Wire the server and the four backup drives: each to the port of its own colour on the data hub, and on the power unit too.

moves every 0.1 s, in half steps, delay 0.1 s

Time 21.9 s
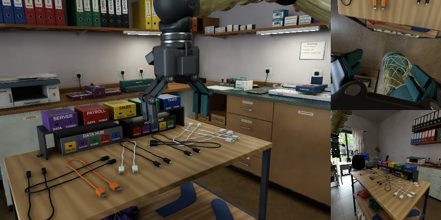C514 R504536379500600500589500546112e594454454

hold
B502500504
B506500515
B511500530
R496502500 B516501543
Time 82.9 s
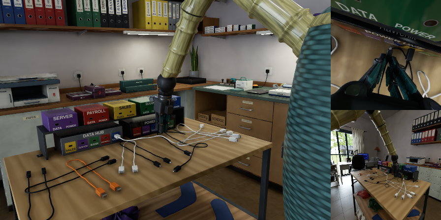C514 R493590538487597518581500558012e543439466

R493498508499498502500
R492498509
R493500508
R493498508
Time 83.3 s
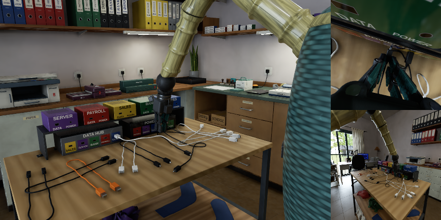C514 R492589539486597518581500559012e544440467

R493498508
hold
hold
hold
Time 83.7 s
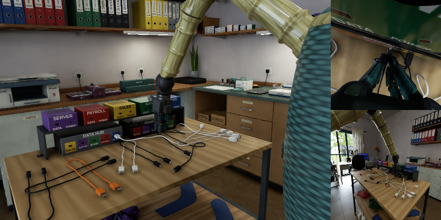C514 R491590540487598517581500559012e543441468

R491496509
R488496514
R486498517
R485498519
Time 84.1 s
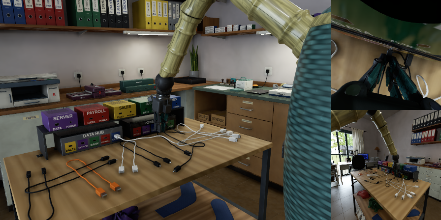C514 R491589540488598516581500559012e543441468

R485498519505500503500
hold
R486500517
hold
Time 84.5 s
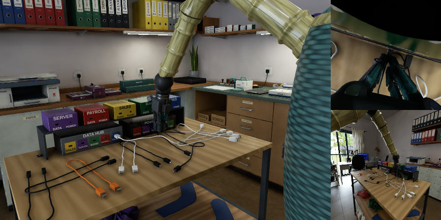C514 R491589541488598516581500559012e542442468

hold
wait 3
R490498513502500501500
R493498508498500499500
R495498504497500498500
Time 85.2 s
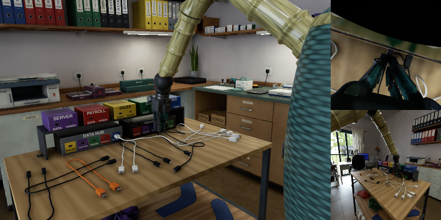C514 R491589541489598515581500559012e542442468

R497498501497500498500e493504496
hold
R498500499
hold
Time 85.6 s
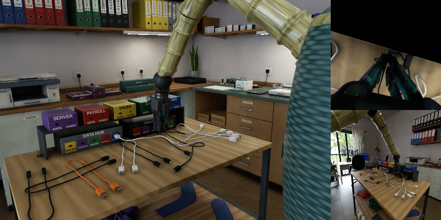C514 R490589541490599513581500559012e541442468

hold
R495500504
R493500508
R490500513
R488500516
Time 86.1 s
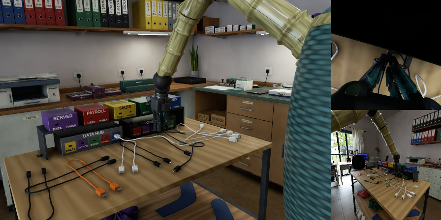C514 R490589541491599512581500559012e541443468

R488500516502500501500
hold
hold
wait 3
R493502508
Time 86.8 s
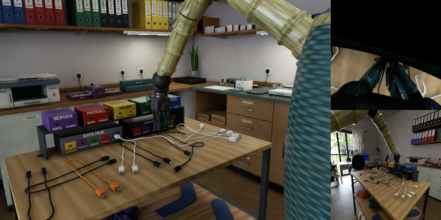C514 R490589541492599511581500559012e541444468

R498502503505500503520
R499502502
hold
R501498498
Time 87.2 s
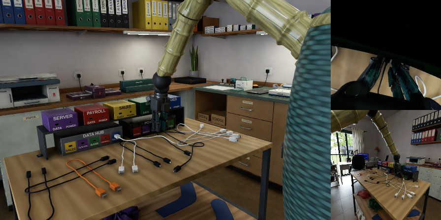C514 R490589542491599513581500559033e541443468

R502494497
R507478488500498500500
R514460476500494500500
R517452457500474500500
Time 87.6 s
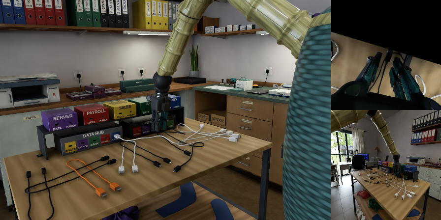C514 R491587541490599513581500559032e542441466

R513458443500452500526
R508476440498436499500
R503494445498428499500
R500502447500426500500
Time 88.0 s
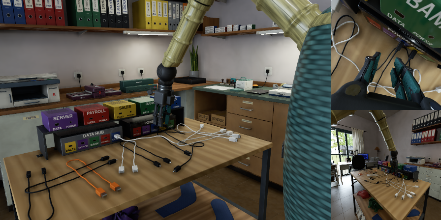C514 R494579530487599510558500582048e554431466

R499504444497426501500
R499502444497426501500
R501502445500428500500
R498502446500428500500
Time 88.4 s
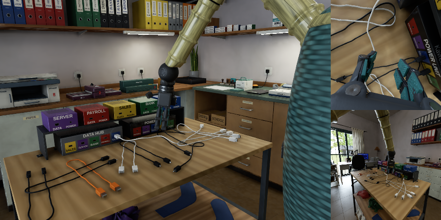C514 R494579518484599501504500600058e567430475

R499502444498426499500
R501502445497426501500
R502502448497428501500
R500502447500428500500
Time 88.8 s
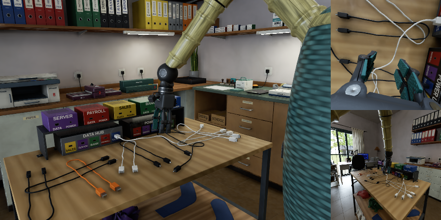C514 R493580507486599494456500590058e575432483

R499502444500428500500
R499504444498428499500e510520526
R502504446498426499500
R502502448497426501500
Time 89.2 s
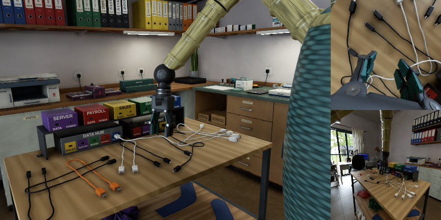C514 R493581494493599487411500546058e579436490

R500502447499428502500
R501502445500428500500
R499502444500428500500
R499502449498430499500
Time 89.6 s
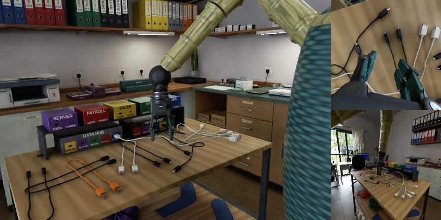C514 R494581482501599485400500491058e579440494

R501502453498434499500
R501502462499448502500
R499502472499462502500
R501500487500480500500
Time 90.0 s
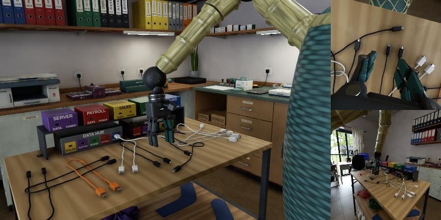C514 R494582472508599487416500445058e576444496

R500500496
hold
hold
hold
hold
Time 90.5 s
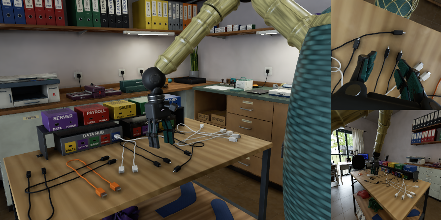C514 R494582470509599488421500438058e575444496

hold
R500514500500500500469
R503532499
R503538499500498500500
R500536500
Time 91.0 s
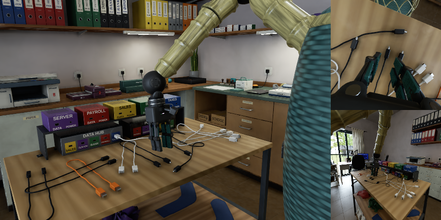C514 R494586470510599488422500438027e574446496

R500532500
R501526498
R501524498
R500520500
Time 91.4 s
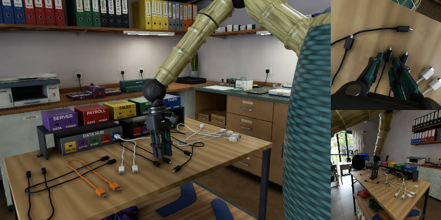C514 R494593470510599488422500437027e570449497

R500512500
hold
R500500500502500501490
R500500500500500500473
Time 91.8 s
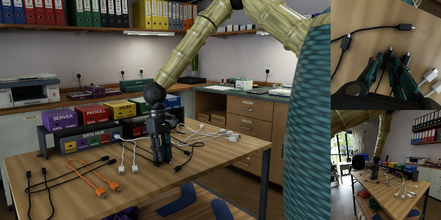C514 R494595470509599488422500437027e568450497

hold
hold
hold
R499500497
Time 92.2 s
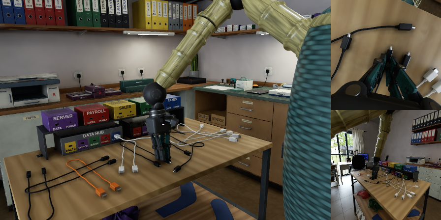C514 R494595470509599488422500437012e568450497

hold
hold
R498484503500510500500
R496472511500522500500
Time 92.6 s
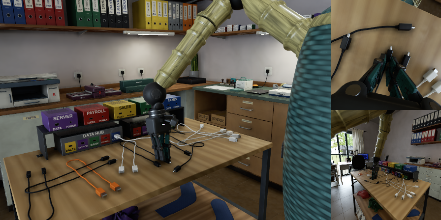C514 R494595470509599488421500438012e568450497

R491474520502542501500
R488486530503562499500
R483492534501572498500
R482492536500576500500
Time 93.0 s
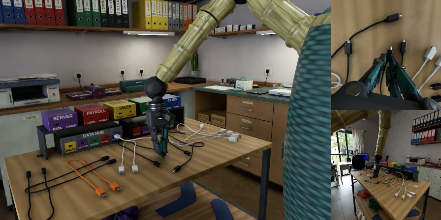C514 R492591476505599486404500471012e570446495

R484488537502576501500
R486482538502576501500
R484478537503578499500
R485478535501578498500
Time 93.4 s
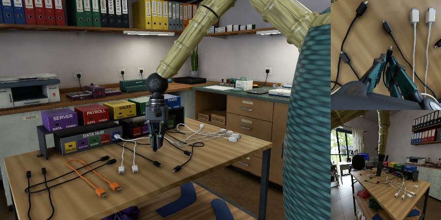C514 R488588484496599486405500530012e570441490

R484476537500576500500
R484476537502576501500
R486482538503576499500
R484490537501576498500
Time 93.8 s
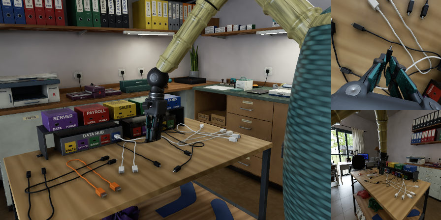C514 R485582492488599491438500578012e567434481

R484496537501578498500
R486498538501578498500
R486498538503576499500
R484500537503576499500
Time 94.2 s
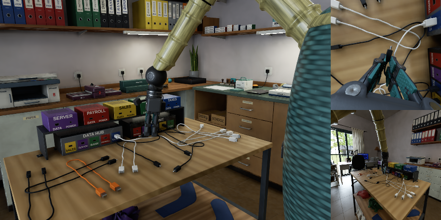C514 R482582501486599498493501600012e558431470

R484500537502578501500
R486500538500578500500
R486500538501576498500
R485502540501574498500
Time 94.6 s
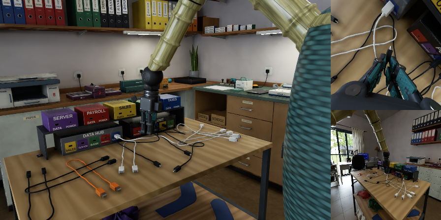C514 R478582510488599506550501586012e546432458

R480514544503560499500
R479524550502542501500
R483528548500522500500
R487526539
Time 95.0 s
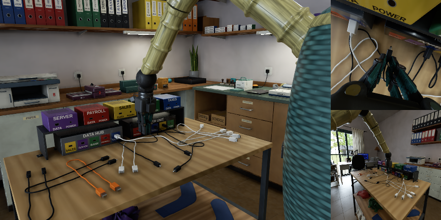C514 R474585520492599511580500559012e533439451

R492514518
hold
hold
hold
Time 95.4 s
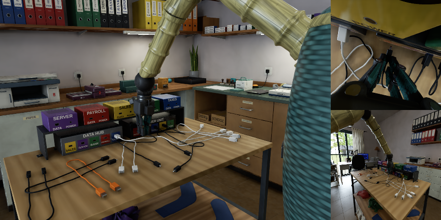C514 R473588523492599511581500559012e531444454

hold
R500500500
hold
hold
R495500504
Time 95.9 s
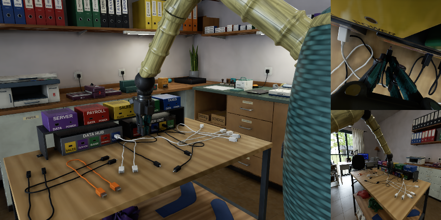C514 R473588523492599511581500559012e531444454

R492498507502500501500
R493498508
R493498508
R493500508
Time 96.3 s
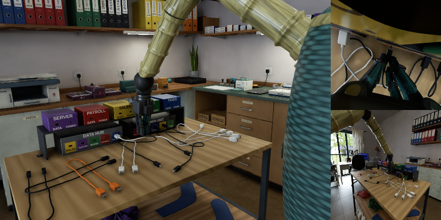C514 R471588525492599512581500559012e531444454

R495500509e496504500
Re497504498
hold
hold
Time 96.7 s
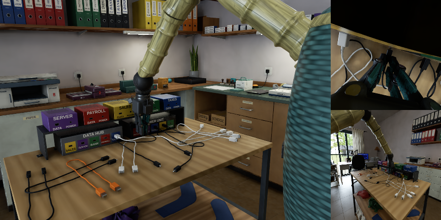C514 R471588526492599511581500559012e530445455

hold
R493500508
R490500513
R488502516
R486502517
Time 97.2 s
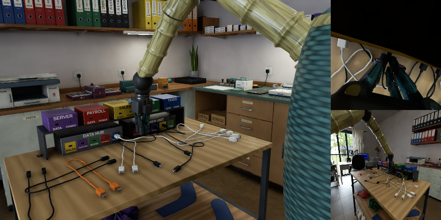C514 R470588526493599511581500559012e530446455

hold
R490502513503500504500
hold
hold
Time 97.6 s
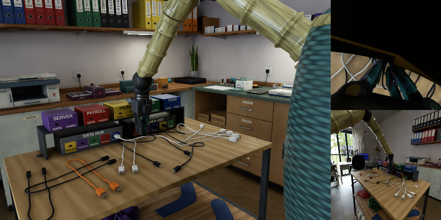C514 R470588527492599510581500559012e530447456

R494502506
R499502502503500502520
hold
R500500500
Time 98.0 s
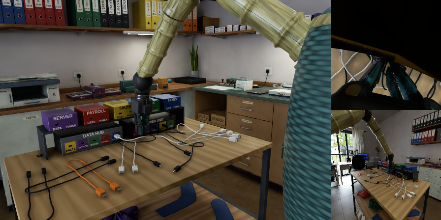C514 R470588527492599511581500559020e530446455

hold
R502494497
R507478488
R510458474500504500500
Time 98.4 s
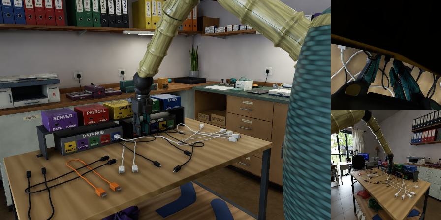C514 R470587526492599512581500559032e530446455

R497452448500520500500
R481460432500534500500
R480480450499526497500e488488452
Re516490513
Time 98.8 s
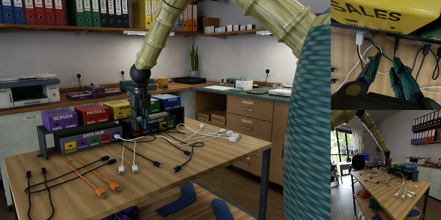C514 R468578515493599513589500545032e529439442

R503502504e530488544
R503500504499500502500e534488549
Re534490549
Re534494549
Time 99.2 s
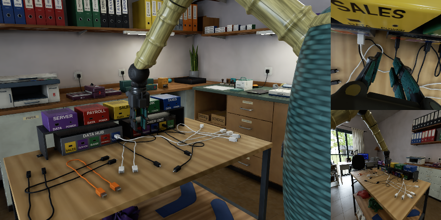C514 R468578515494599513590500543032e534437448

R500500500e533496548
R502502501e533500548
Re533502548
Re533502548
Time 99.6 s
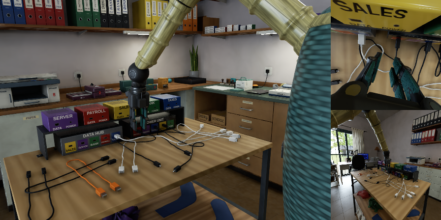C514 R468578515494599513590500543032e541436458

Re534504549
Re533508551
Re535510552
Re535512552
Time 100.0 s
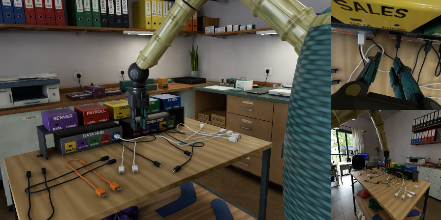C514 R468578515494599513590500543032e549437468

R499500497e535516552
Re537518553
Re538522555
Re538526555
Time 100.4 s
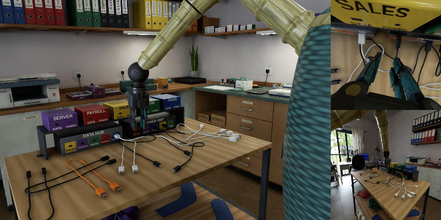C514 R468578515494599513590500543032e556440480

Re538530555
R497500496500502500526e532532553
R474502465500524500500e484514505
R444506423498554499500e421494440
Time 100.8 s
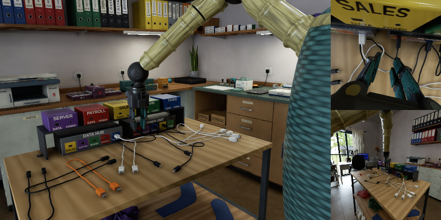C514 R468578514494599513592500539040e565446492

R427508397501570498500e393490404
R423508393501574498500
R427506397500574500500
R432508405499574502500e412510403
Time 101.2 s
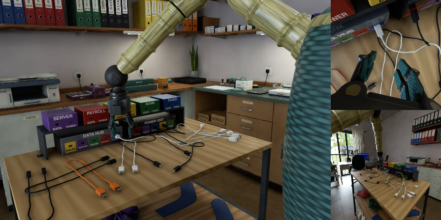C514 R452580492502599514599500488058e545445474

R434510408499568502500e425518417
R438508415500562500500e435520424
R452504434500548500500e453518441
R468504455499532502500
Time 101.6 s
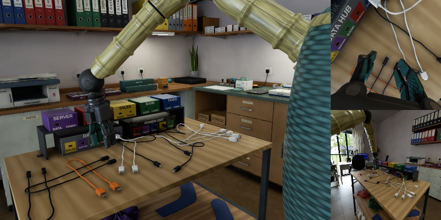C514 R437582473508599511581500442058e527449454

R485502478499518502500
R495498493
hold
hold
